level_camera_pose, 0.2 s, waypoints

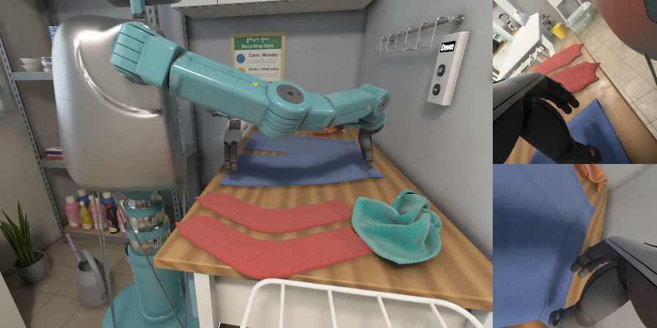R 379 275 744, 22 97 -9, 32 1 95, 65, tips 15 7 125, 21 87 126, 4 87 125. L -46 274 713, 0 100 0, 7 0 100, 65, tips 15 -7 125, 21 -87 126, 4 -87 126. Base. Camera 1163, -1 36 93, 100 2 0
R595569436522597491532501595065t500500500i500500500m500500500 L488569428500600500507500600065t500500500i500500500m500500500 B500500500

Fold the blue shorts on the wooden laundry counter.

R595572436523597491532501595065 L488572428500600500508500600065
